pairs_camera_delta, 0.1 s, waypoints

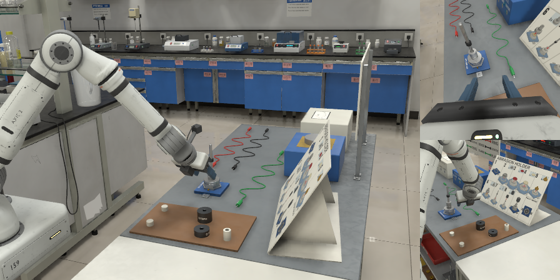R -18 108 1418, 41 48 77, 84 13 -53, 55. Base. Camera 677, -4 -95 -32

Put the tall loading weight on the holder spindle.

position x=-1 y=+21 z=-27 rotation rx=-0.4 ry=+3.2 rz=+1.3 grip=+1
